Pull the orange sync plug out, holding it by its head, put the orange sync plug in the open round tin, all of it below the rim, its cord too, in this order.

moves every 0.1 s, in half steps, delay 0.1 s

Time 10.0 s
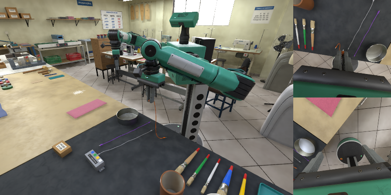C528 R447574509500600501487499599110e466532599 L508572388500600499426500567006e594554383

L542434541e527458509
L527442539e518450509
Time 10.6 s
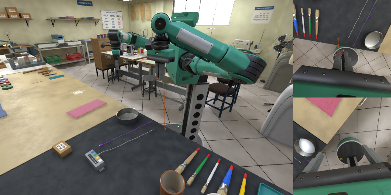C528 R447574509500600501487499599110e466532599 L514555401501600500426501567006e597540386

L445470551e477368547
L424478560e446380547
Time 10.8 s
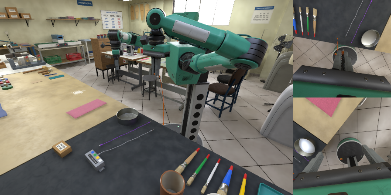C528 R447574509500600501487499599110e466532599 L509552406501600500426501567006e597526390

L405486570e419400545
L395494574501502503500e402414545
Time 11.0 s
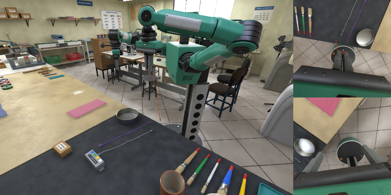C528 R447574509500600501487499599110e466532599 L497549414501600500426501567006e587507398

L395498574e396438540
L404498567e402454536
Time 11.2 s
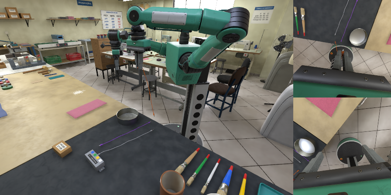C528 R447574509500600501487499599110e466532599 L486549422502600500426501568006e576500402

L416500559e412464538
L430498550e425470537
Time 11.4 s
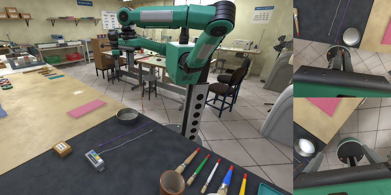C528 R447574509500600501487499599110e466532599 L476550428501600500426501568006e566495406

L442498543e432490524
L454496535e442504509
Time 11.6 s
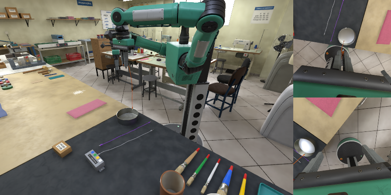C528 R447574509500600501487499599110e466532599 L470549433501600500426501568006e559494410

L466498525e456506508
L478498517e468504504
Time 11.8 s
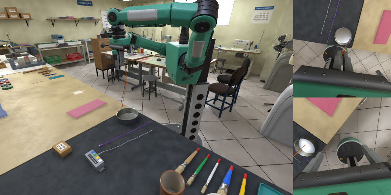C528 R447574509500600501487499599110e466532599 L466549436501600500426500568006e557494410

L489498511e478508500
Le487506499
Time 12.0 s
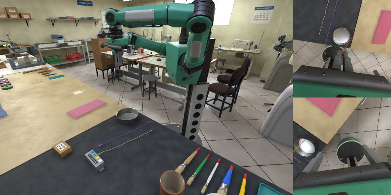C528 R447574509500600501487499599110e466532599 L464549437500600500426500567006e553495410

L501498503
hold
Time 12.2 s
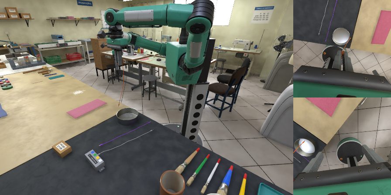C528 R447574509500600501487499599110e466532599 L464550437500600500426500567006e553495410

hold
hold
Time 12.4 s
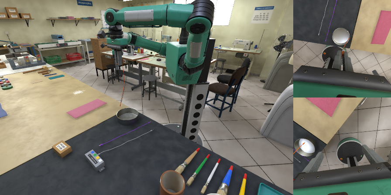C528 R447574509500600501487499599110e466532599 L464549437500600500426500567006e553495410

hold
hold
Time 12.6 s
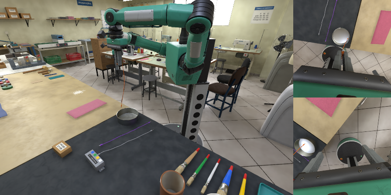C528 R447574509500600501487499599110e466532599 L464550437500600500426500567006e553495410

hold
hold
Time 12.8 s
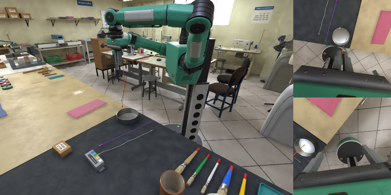C528 R447574509500600501487499599110e466532599 L464550437500600500426500567006e553495410

hold
hold
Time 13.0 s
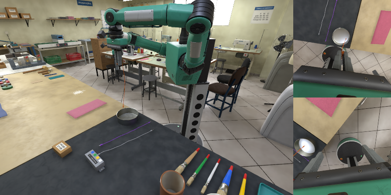C528 R447574509500600501487499599110e466532599 L464550437500600500426500567006e553495410

hold
hold
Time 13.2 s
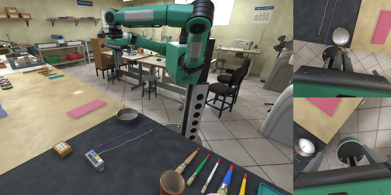C528 R447574509500600501487499599110e466532599 L464550437500600500426500567006e553495410

hold
hold
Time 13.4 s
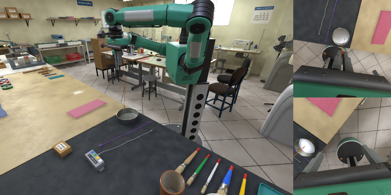C528 R447574509500600501487499599110e466532599 L464550437500600500426500567006e553495410

hold
hold
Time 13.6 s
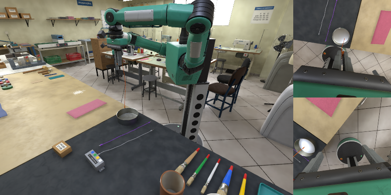C528 R447574509500600501487499599110e466532599 L464550437500600500426500567006e553495410

hold
hold
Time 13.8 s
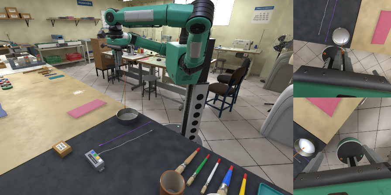C528 R447574509500600501487499599110e466532599 L464550437500600500426500567006e553495410

hold
hold
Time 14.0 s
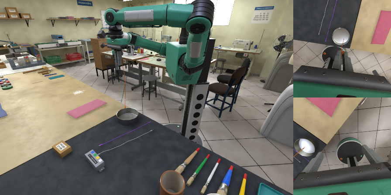C528 R447574509500600501487499599110e466532599 L464550437500600500426500567006e553495410

hold
hold
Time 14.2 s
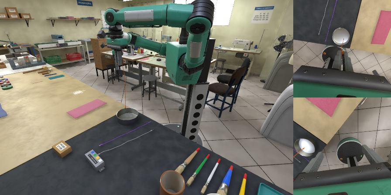C528 R447574509500600501487499599110e466532599 L464550437500600500426500567006e553495410

hold
hold
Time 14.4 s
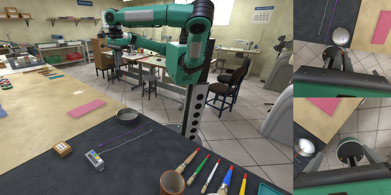C528 R447574509500600501487499599110e466532599 L464550437500600500426500567006e553495410

hold
hold
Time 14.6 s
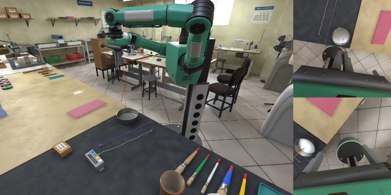C528 R447574509500600501487499599110e466532599 L464550437500600500426500567006e553495410

hold
hold
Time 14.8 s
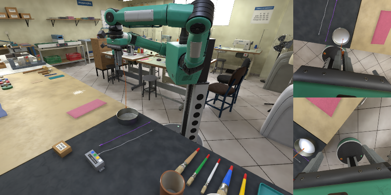C528 R447574509500600501487499599110e466532599 L464550437500600500426500567006e553495410

hold
hold
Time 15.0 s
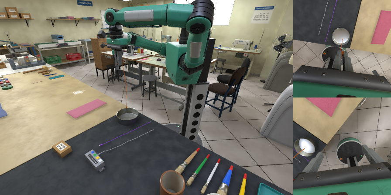C528 R447574509500600501487499599110e466532599 L464550437500600500426500567006e553495410

hold
hold
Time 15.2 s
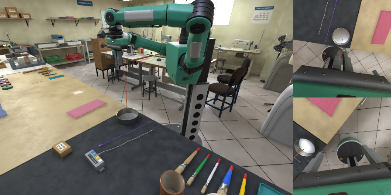C528 R447574509500600501487499599110e466532599 L464550437500600500426500567006e553495410

hold
hold
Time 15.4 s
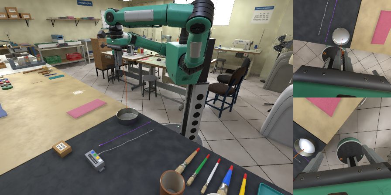C528 R447574509500600501487499599110e466532599 L464550437500600500426500567006e553495410

hold
hold
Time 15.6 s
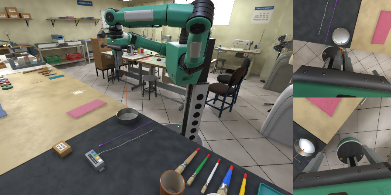C528 R447574509500600501487499599110e466532599 L464550437500600500426500567006e553495410

hold
hold
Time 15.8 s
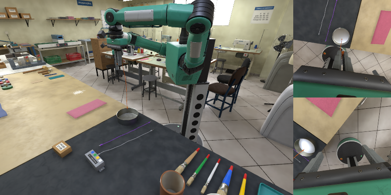C528 R447574509500600501487499599110e466532599 L464550437500600500426500567006e553495410

hold
hold
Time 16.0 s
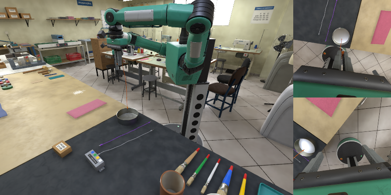C528 R447574509500600501487499599110e466532599 L464550437500600500426500567006e553495410

hold
hold
L506512502
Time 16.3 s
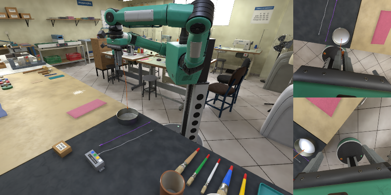C528 R447574509500600501487499599110e466532599 L464550437500600500426500567006e553495410

L509528504
L513544505
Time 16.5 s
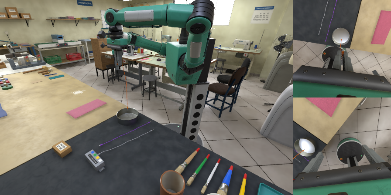C528 R447574509500600501487499599110e466532599 L464552437500600500426500567006e553496409

L517554507
L517558505
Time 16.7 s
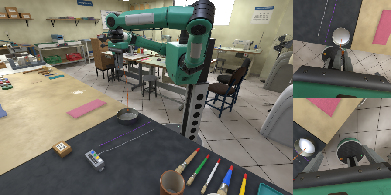C528 R447574509500600501487499599110e466532599 L466557437500600500426500567006e554498407

L517558505
L517558507
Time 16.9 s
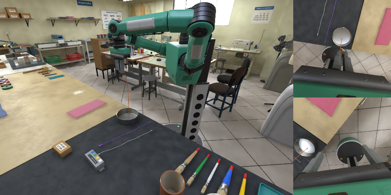C528 R447574509500600501487499599110e466532599 L467564438500600500426500567006e554500406

L515558506
L516560509500494500500
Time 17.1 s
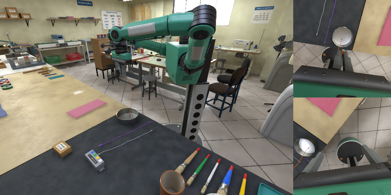C528 R447574509500600501487499599110e466532599 L469570438500600500426500567006e554502404

L516560513500486500500
L515560517499474502500
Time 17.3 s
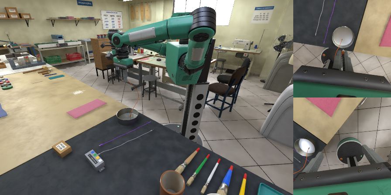C528 R447574509500600501487499599110e466532599 L470577439501600500424500565006e554503404

L511562520499464502500
L506560522500458500500
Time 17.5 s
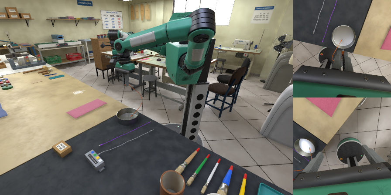C528 R447574509500600501487499599110e466532599 L471582440500600500419500559006e553503404

L500558522500452500500
L494552519499448502500
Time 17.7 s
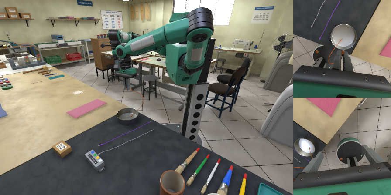C528 R447574509500600501487499599110e466532599 L472591443501600500409501542006e549502406

L491546516501448503500e464512505
L488540513502442501500e464528494
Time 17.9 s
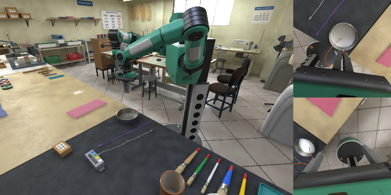C528 R447574509500600501487499599110e466532599 L470596444500600499403500523006e545502407

L486538509500436500500e463536490
L483536506499430502500e463524500
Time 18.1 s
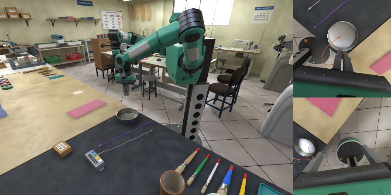C528 R447574509500600501487499599110e466532599 L469601445501600500400501501006e542506406

L480532503499426502500e468526498
L480528496499426502500e471520501
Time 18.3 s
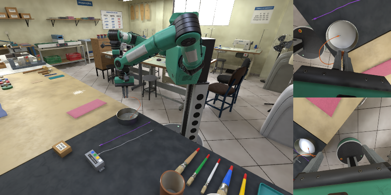C528 R447574508500600501487499599110e466532599 L467605446500600500403500474006e538508406

L483528489499424502500
L485526483499426502500e480512503
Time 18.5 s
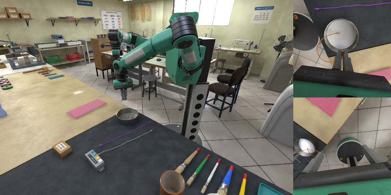C528 R447574509500600501487499599110e466532599 L464609445500600500414500449006e536509407

L491526479500428500500e487524490
L499524476500428500500e492516493
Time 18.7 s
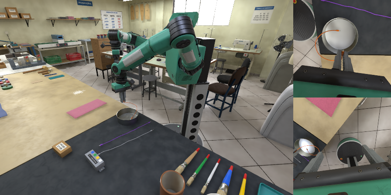C528 R447574509500600501487499599110e466532599 L463612443500600500432500427006e535511406

L505522476499430502500
L511520478499430502500
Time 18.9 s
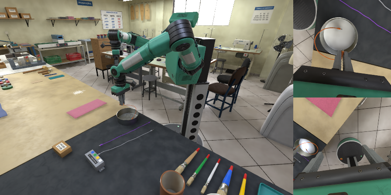C528 R447574509500600501487499599110e466532599 L463614440501600500454501411006e535511406

L515518480500430500500
L517518483500428500500e502506494
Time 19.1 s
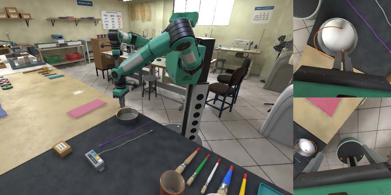C528 R447574509500600501487499599110e466532599 L464617437500600500478500402006e535510406

L520518487499430502500e508516486
L525518491499430502500e506508491
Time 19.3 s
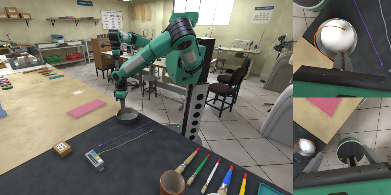C528 R447574509500600501487499599110e466532599 L465618436500600501498501400006e536511406

L526516493498430499500e499494504
L526516500498428499500e494490509
